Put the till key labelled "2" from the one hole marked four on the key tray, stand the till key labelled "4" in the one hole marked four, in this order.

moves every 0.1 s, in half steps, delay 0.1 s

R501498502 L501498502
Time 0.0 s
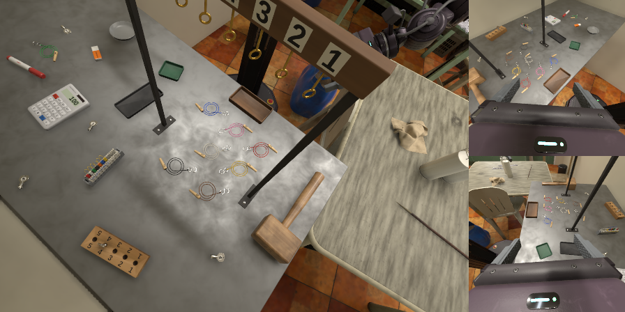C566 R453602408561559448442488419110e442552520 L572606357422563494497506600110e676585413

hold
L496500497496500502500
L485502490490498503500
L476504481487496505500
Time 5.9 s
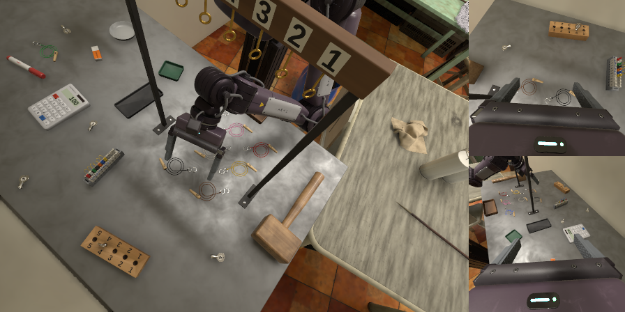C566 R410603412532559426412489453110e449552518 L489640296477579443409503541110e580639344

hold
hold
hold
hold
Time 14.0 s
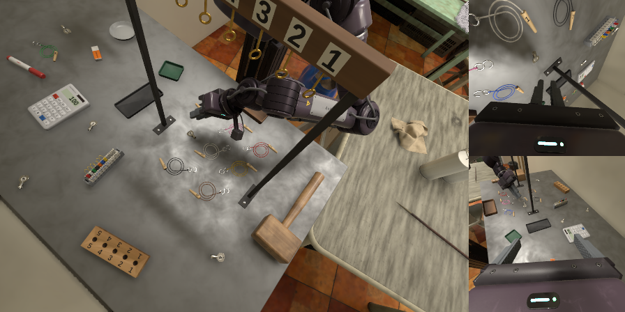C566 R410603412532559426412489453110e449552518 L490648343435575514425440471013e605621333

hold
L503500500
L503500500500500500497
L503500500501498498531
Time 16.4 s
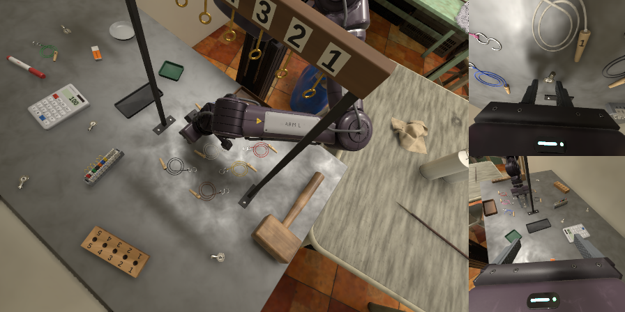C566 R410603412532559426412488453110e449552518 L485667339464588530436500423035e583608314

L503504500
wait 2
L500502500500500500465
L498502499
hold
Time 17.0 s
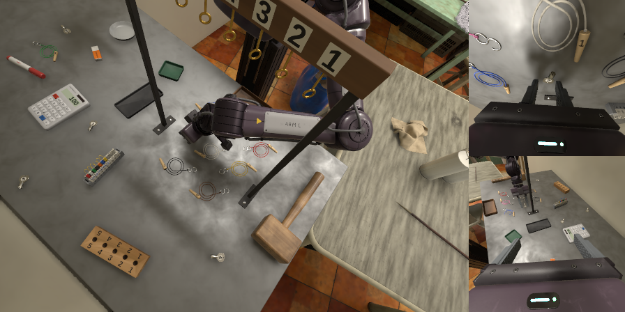C566 R410603412532559426412488453110e449552518 L485667339464588530436500423035e583608314

hold
L499502502
hold
hold
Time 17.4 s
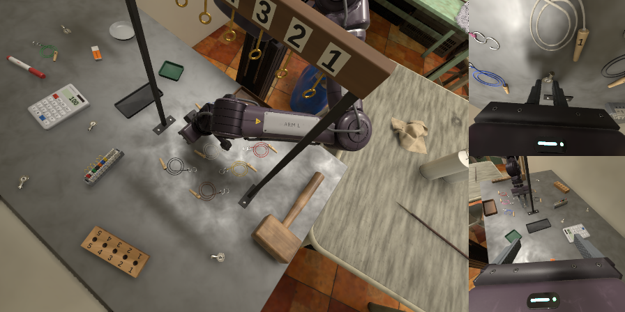C566 R410603412532559426412489453110e449552518 L484667339464588530436500423022e583608314

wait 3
L502490501
L503476502e500482490
L507452507e503464482
L513434519500498500500e505452479
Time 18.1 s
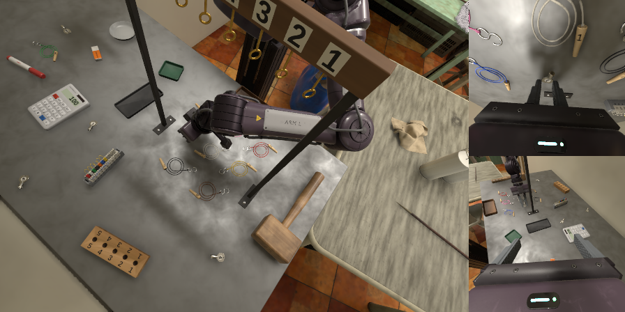C566 R410603412532559426412489453110e449552518 L485662340464588530436500423022e583604312

L516428540502494501500e508452481
L519434560502492501500e505462486
L521454578503490502500e498484496
L515474589503488502500e488504499
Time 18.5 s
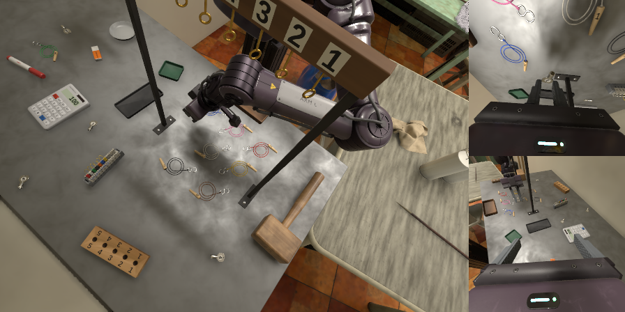C566 R410602412532559426412489453110e449552518 L488649352461588528441500419022e584596310

L502484594502488504500e461504497
L485486594500488503500e425500491
L465480588500490500500e392484487
L451478580501492498500e371460492
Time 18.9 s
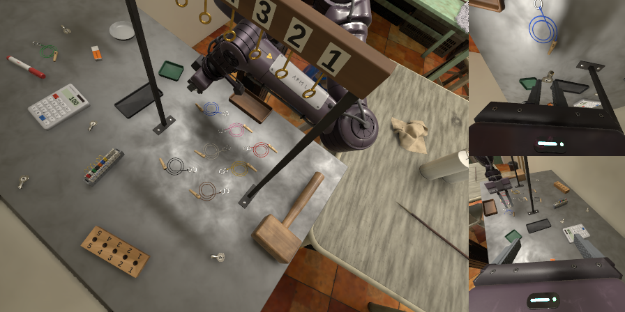C566 R410603412532559426412488453110e449552518 L485645373457587525448500414021e569596308

L444490576500492497500e364452505
L442510574498490499500e373478523
L443528570500492500500e392504539
L449540565500494500500e410522547
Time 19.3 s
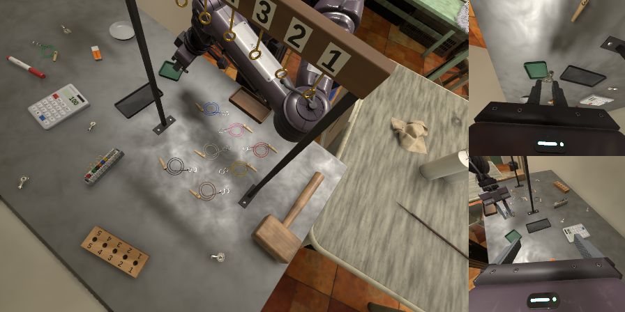C566 R410603412532559426412489453110e449552518 L471647389458588522454500411021e541590312

L457546553500494500500
L467544543500494500500
L476534530500496500500
L487524518
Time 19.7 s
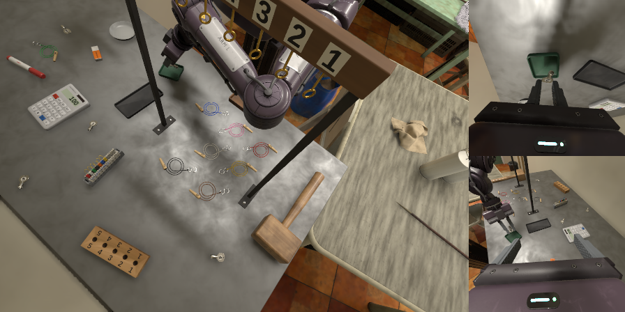C566 R410603412532559426412489453110e449552518 L463656399457588520458500409021e529596321

L496512509
hold
L503498500
hold
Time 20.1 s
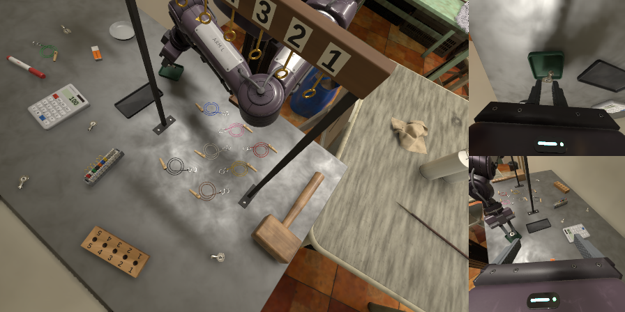C566 R410603412532559426412489453110e449552518 L462658400457588520458500409021e528597322

hold
L504512501
L507524500500498500500
L507528500
L504528501
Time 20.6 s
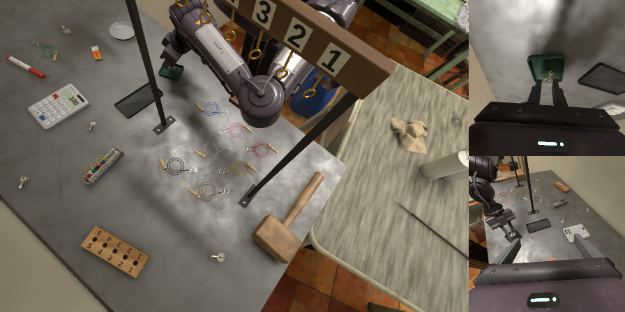C566 R410603412532559426412489453110e449552518 L463662401457588520458500409021e530600322

L504522501
L503516500500500500510
L503508500500500500508
hold
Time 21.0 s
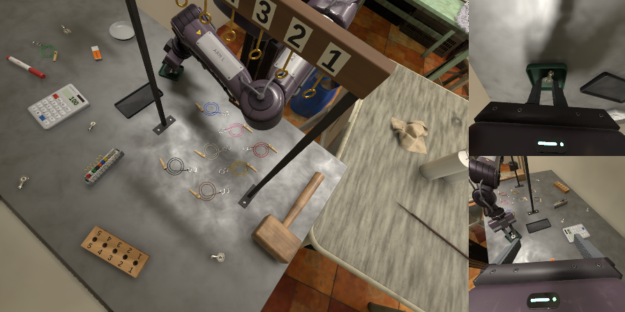C566 R410603412532559426412489453110e449552518 L463666401457588520458500409021e531602322

hold
hold
hold
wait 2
L503488500
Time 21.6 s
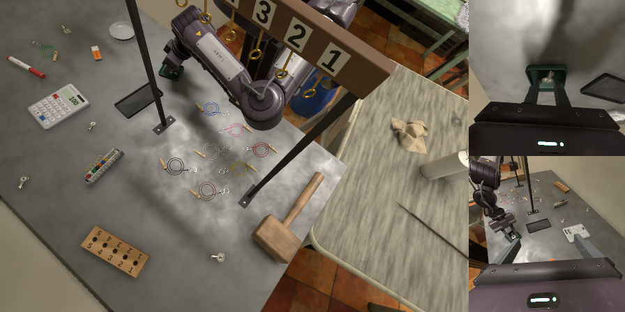C566 R410603412532559426412489453110e449552518 L463666401457588520458500409029e531602322

L504472498
L513446495e491468491
L529428486
L550438464506504499500
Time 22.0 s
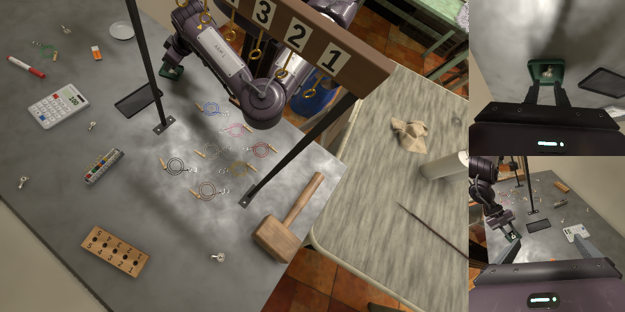C566 R410603412532559426412489453110e449552518 L465658400457588520458500409029e530596320

L564458445512508496500
L573476432515510496500
L576492427518512496500
L576498427518512496500
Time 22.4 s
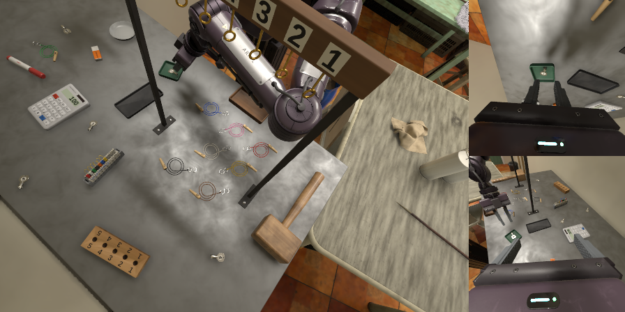C566 R410603412532559426412489453110e449552518 L479650387461587530453509412029e557594308

L577498429517510497500
L577498429514508498500e638468502
L579498431511508498500
L579496431510506497500
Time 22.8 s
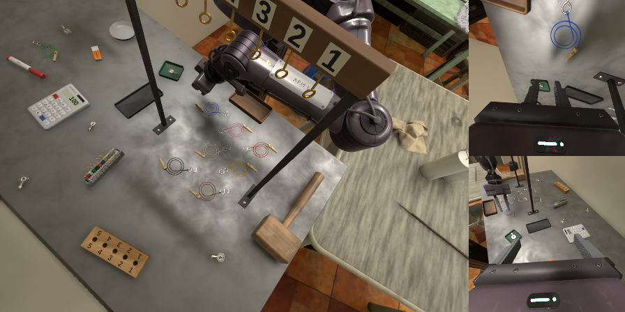C566 R410602412532559426412488453110e449552518 L495649370465584543447520418029e589588308

L583498431507504497503
L583498431504500498500
L583498434503498500500
L584498437500496500500
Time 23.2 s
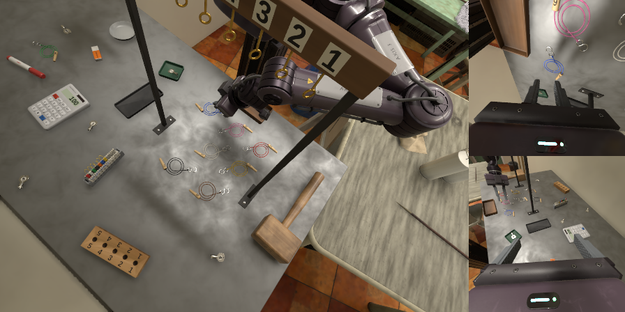C566 R410603412532559426412489453110e449552518 L513649355467582547446525420029e612579318

L584498437497494500500
L587498436493492503500
L587498436490490503500
L585498435489486502500e556462574
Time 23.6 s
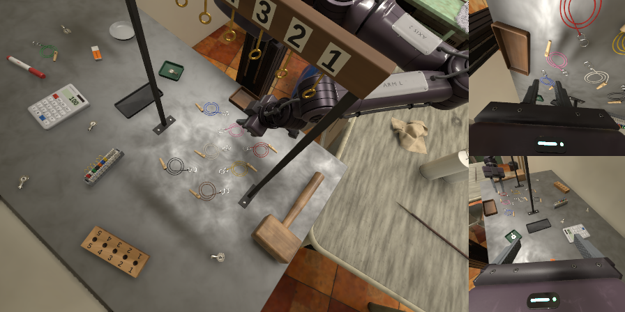C566 R410603412532559426412489453110e449552518 L532648340463583542450521416032e629568333

L583498434488484504500e544470576
L580498429487482505500e535470571
L573498424485480504503e528474561
L565496416487480505500e520482544
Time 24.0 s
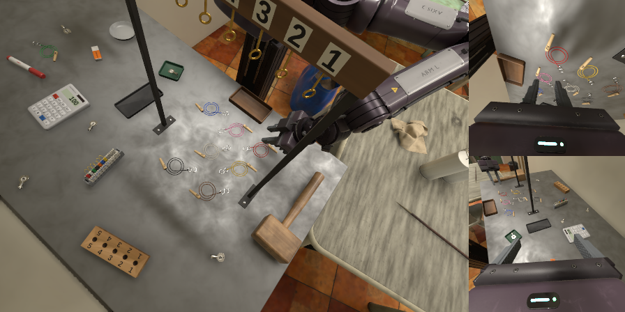C566 R410603412532559426412489453110e449552518 L550648325456585529461511409032e638562349

L554494406488480506500e508494523
L538496402491482506500
L522496396494484505500
L508494395497486505500
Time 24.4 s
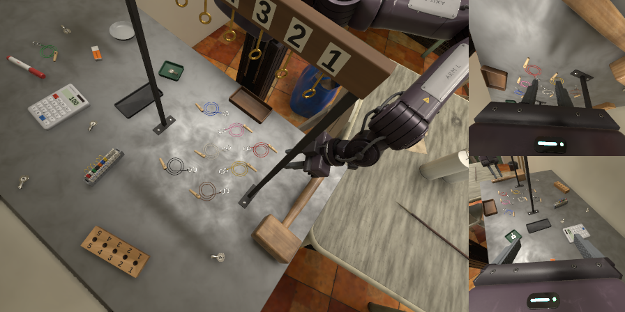C566 R410603412532559426412489453110e449553517 L560647303449584515474502403035e638562349

L496494394498488506500
L485494396498490503500
L477494398498492503500
L467496401498494503500
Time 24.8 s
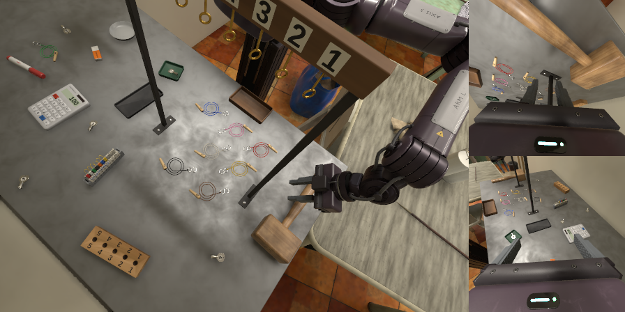C566 R410602412532559426412488453110e449553518 L559646279445583510482500402035e630567335

L459498405498494503503
L449502410497492500500
L439506417497494500504
L425512430498496499500e413532439
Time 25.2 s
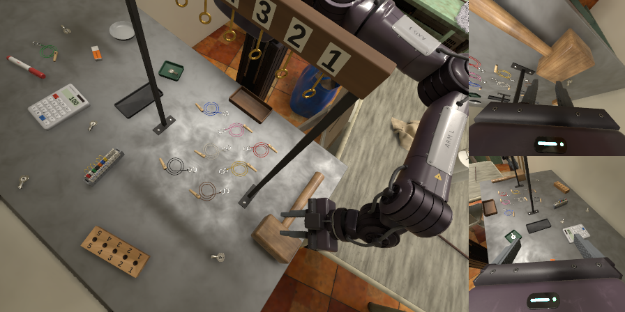C566 R410602412532559426412488453110e449553518 L548646258442582506487499401037e616577320

L416516443498496496500e410522444
L409518455498496496500e409522455
L409526470500496497500
L416526480501496496500
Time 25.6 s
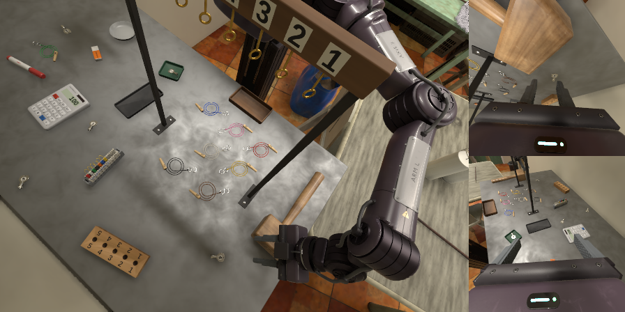C566 R410602412532559426412489453110e449552518 L529651246444582505490499401039e596582310

L430522487
L450516494
L468512497500500497500
L486504500
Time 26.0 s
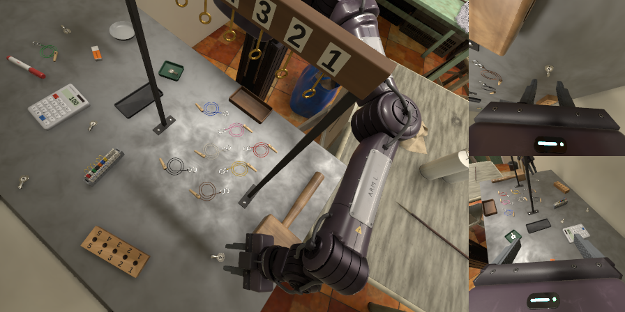C566 R410603412532559426412489453110e450552518 L515656243445584505491500400039e583584306

hold
hold
hold
hold
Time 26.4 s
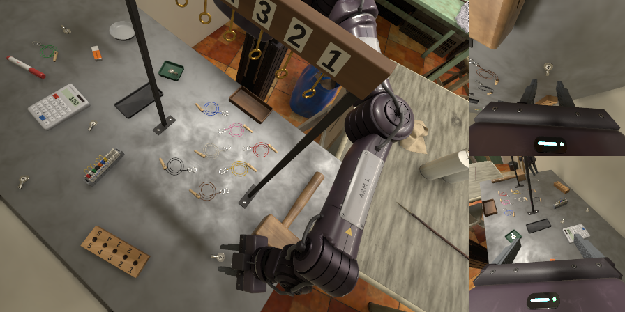C566 R410602412532559426412488453110e450552518 L514656243446584505491500400039e583584306

hold
hold
L499498504
hold
hold
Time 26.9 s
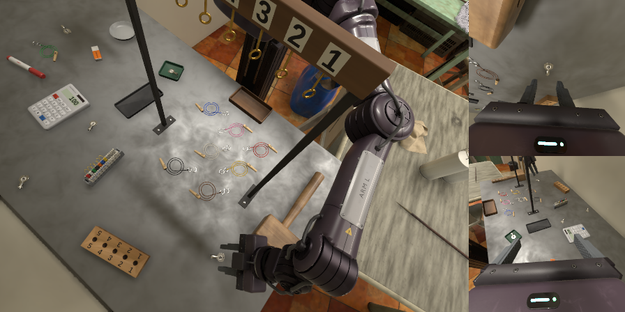C566 R410603412532559426412489453110e450552518 L514656243446584505491500400039e583584306

hold
L500510503500500500497
L499522502500500500492
L496532502
L496536502500500503500
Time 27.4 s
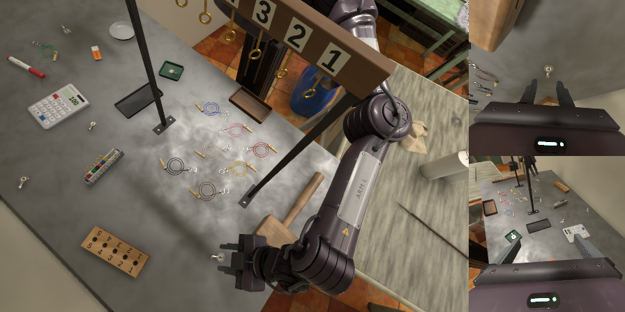C566 R410602412532559426412488453110e450552518 L513659243446584505491500400039e581586306

L499532502
L500524503
L502514501
L500510503
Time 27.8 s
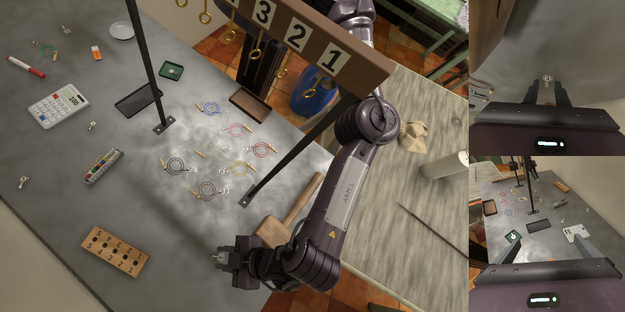C566 R410603412532559426412489453110e450552518 L513666243445583505491500400031e579588306

L500506503
L500504503
hold
hold
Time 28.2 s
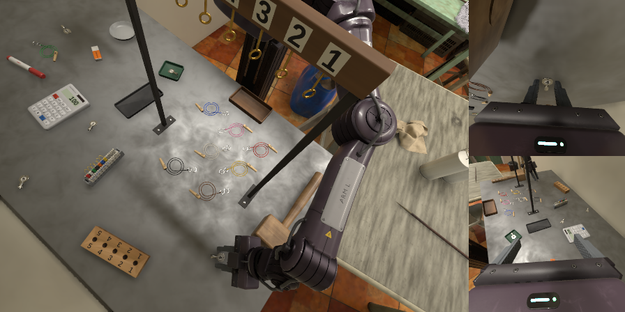C566 R410602412532559426412488453110e450552518 L512667243445583505491500400031e578589306

hold
hold
hold
L503502502500500500469
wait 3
L500502503
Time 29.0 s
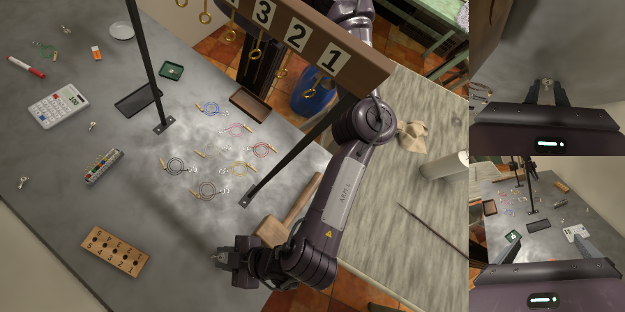C566 R410603412532559426412489453110e449552518 L513667243445583505491500400021e578589307

hold
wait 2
L500490503
L500474503
L506450502497500500500
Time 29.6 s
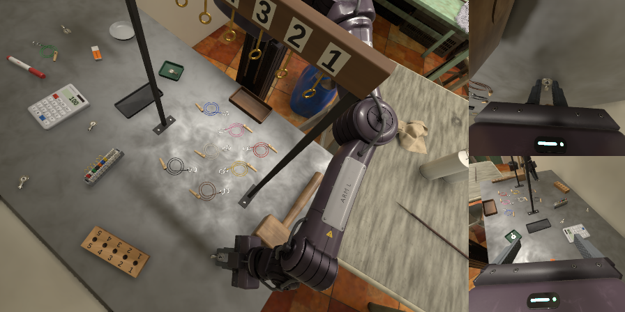C566 R410603412532559426412489453110e449552518 L512665243445583505491500400021e579588306

L517434504494502501500
L539436503485506507500
L561450504475508514500
L574460503470508515500
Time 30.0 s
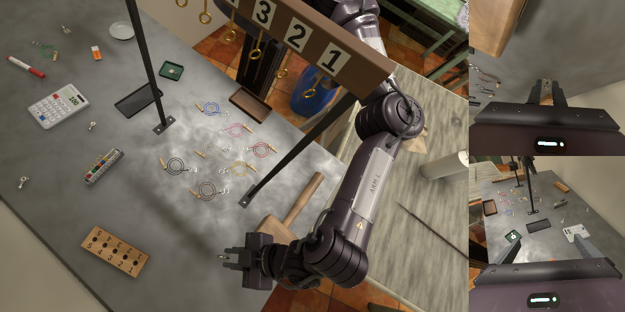C566 R410603412532559426412489453110e450552518 L520652243441581497488488402021e597584310

L575464504470510515500
L576470507468510514500
L578472511467510511500
L583472517467512509500
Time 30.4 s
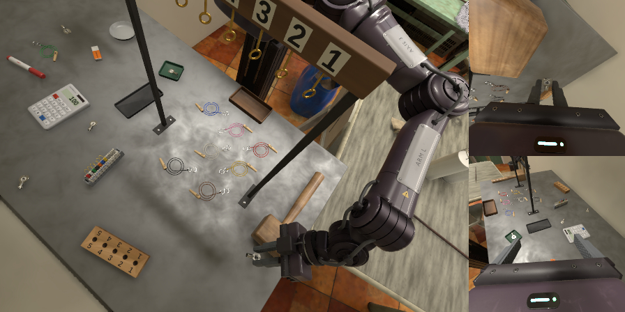C566 R410602412532559426412489453110e449552518 L537646244433572483483463409021e618576322

L586474524468514507500
L590476532469518502500e552450561
L590480539471520499500
L583484546473522496500
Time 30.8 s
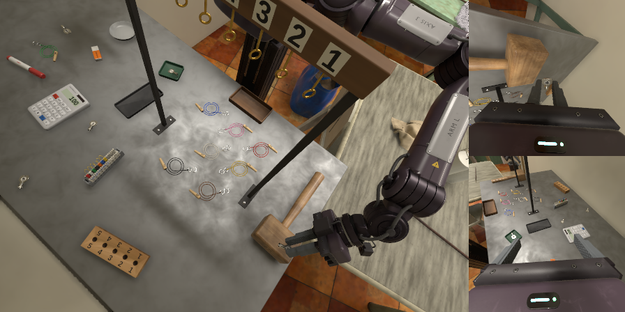C566 R410602412532559426412488453110e449552518 L557640251429566476473442423021e631564336

L575488553477526491500
L563490557479528488500
L552496559482528487500
L542498559485528487500
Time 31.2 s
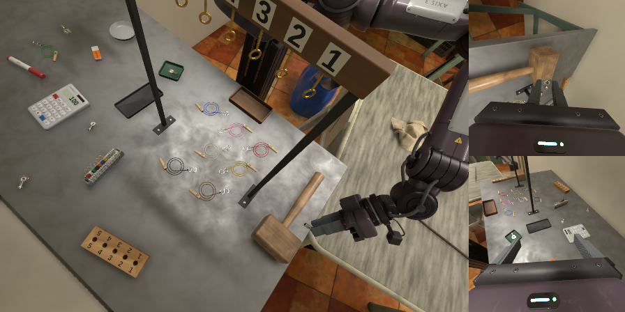C566 R410602412532559426412488453110e449552518 L572639263430568479453434441021e635554347

L534500559485530487500
L524502559486532488500
L516504560485532490500
L506506558484530491500e499476519
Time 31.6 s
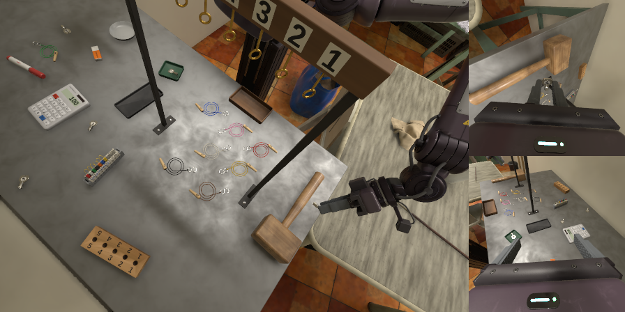C566 R410602412532559426412488453110e449552518 L577639276432573487435433463021e635546353

L498508558486530492500e498480516
L492508556485530494500
L483508554482530497500
L473510552481530499500
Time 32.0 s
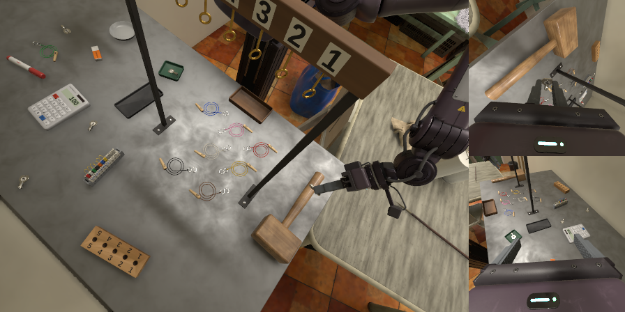C566 R410603412532559426412488453110e449552517 L575641288433574493427433488021e634542356

L467510550480530501500
L459510547476528503500
L450510546475524504500
L443510543474522509500
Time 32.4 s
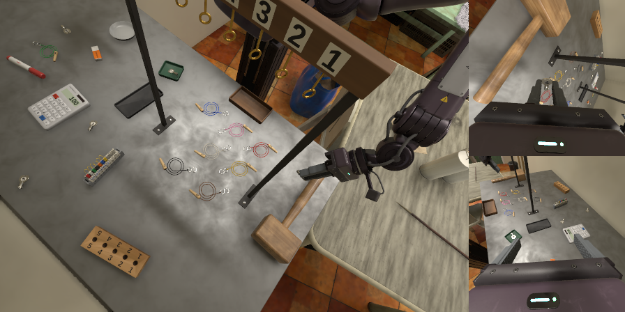C566 R410603412532559426412489453110e449552518 L566644298431572494428432515021e633540357

L439508538473520510500
L432508533471516509500
L428508530469512510500
L424506524466508510500
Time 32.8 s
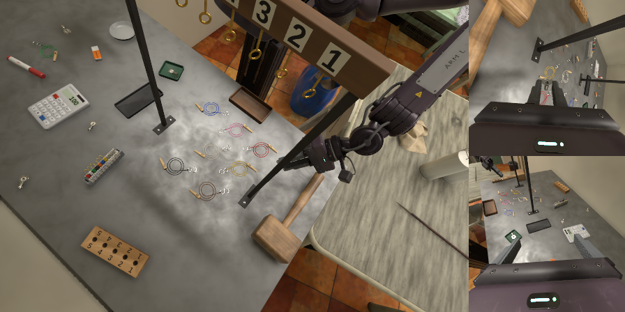C566 R410603412532559426412489453110e449552517 L551646306425565488436434539021e634543355

L422504521466504510500
L422502516464500509500
L424502510465496507500
L424500503465490505500
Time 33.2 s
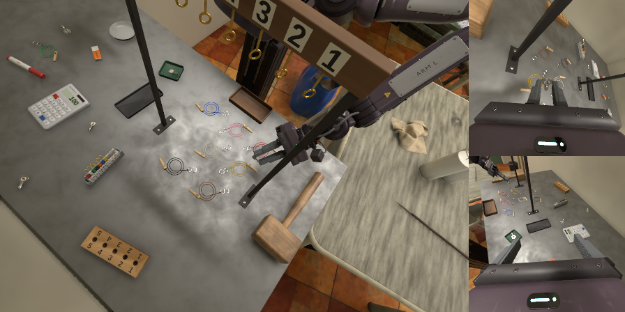C566 R410603412532559426412489453110e449552517 L533647309421555473441443557021e634551346

L427498500466486503500
L430498495468484500500
L431496490469482495500
L433496484471480492500
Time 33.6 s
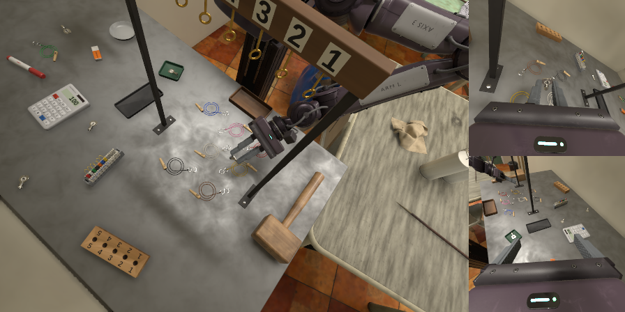C566 R410603412532559426412489453110e449552518 L516647308426546451433458562021e628569332

L435496478474478489500
L432494471476476485500
L431494466478476482500e396600443
L425496457483478478500
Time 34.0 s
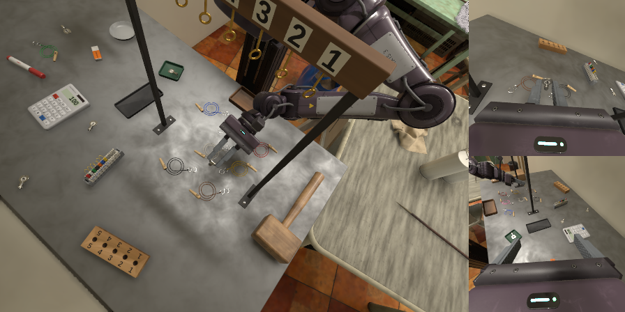C566 R410603412532559426412489453110e449552518 L501646302441543432420477555021e610591318

L421496449489480477500
L421496446495484479500
L423498446499488480500
L430500446503494482500
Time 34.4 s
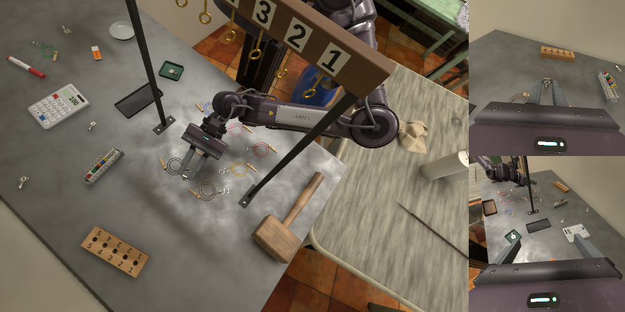C566 R410603412532559426412489453110e449552518 L482646290458547423411495545021e591603314

L436502445508498486500
L437504441511500488500
L430506436513502489500
L426508435513506492500
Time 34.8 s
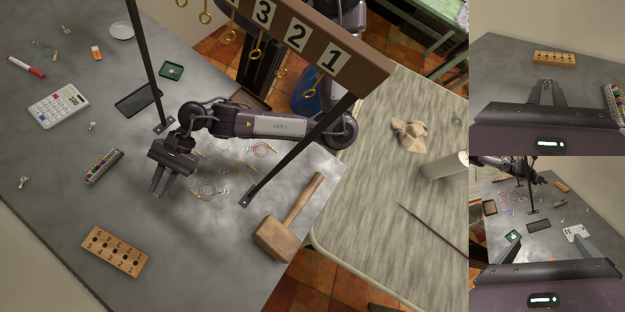C566 R410602412532559426412488453110e449552518 L467647277464557426410501544021e577620322

L425508437515508493500
L431508441513508495500
L440506450512508496500
L455504463508506499500
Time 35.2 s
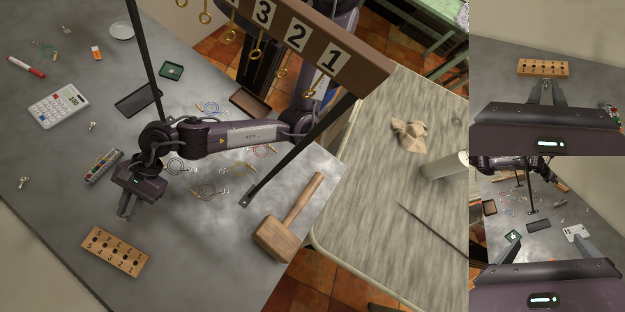C566 R410603412532559426412489453110e450552518 L451649264464566434413501549021e557623325

L470502474507506500500
L484500484
hold
hold
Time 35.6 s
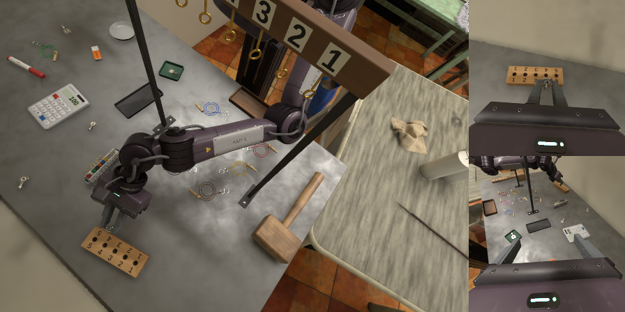C566 R410603412532559426412489453110e450552518 L446650260462568438414499551021e551621325

hold
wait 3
L504498498
L505498496
hold
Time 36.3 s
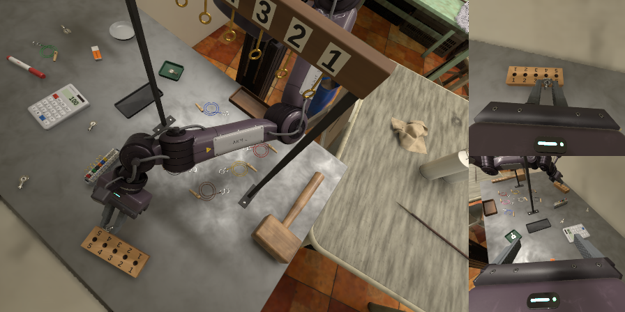C566 R410603412532559426412489453110e450552518 L446650260462568437414499551021e551621325

hold
L501498498
L496504488
L490510476
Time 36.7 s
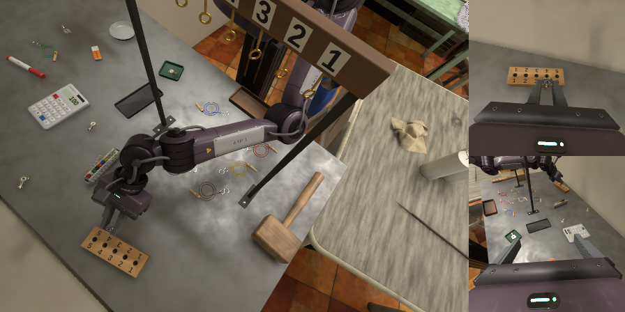C566 R410603412532559426412489453110e450552518 L446650259462568437414499551021e550620324

L483518466497500500500
L479520463
L486518471
L493514483
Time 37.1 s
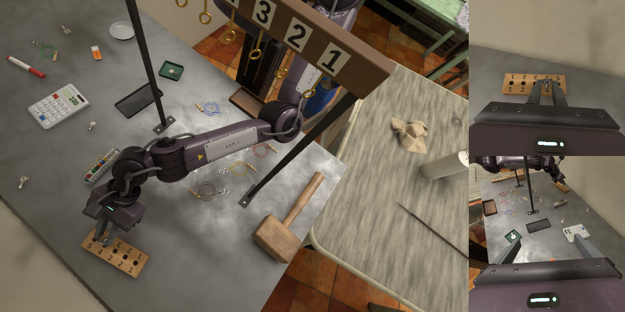C566 R410603412532559426412489453110e450552518 L441654252462568437414500551021e544616323

L499510492
L502508497
L503506500
L503504500
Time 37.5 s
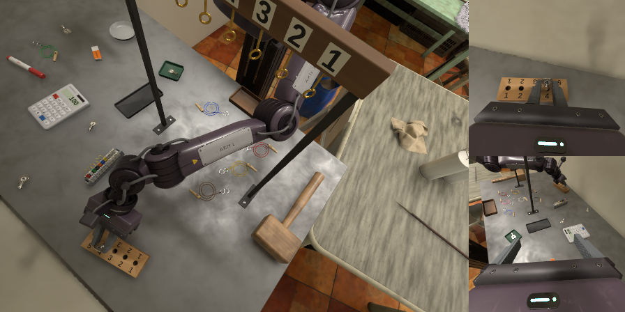C566 R410603412532559426412489453110e450552518 L440657250462567437414500551021e543615324

L503504500497500500500
L503504500496500502500
L503502500492500504500
L506502499490500507500
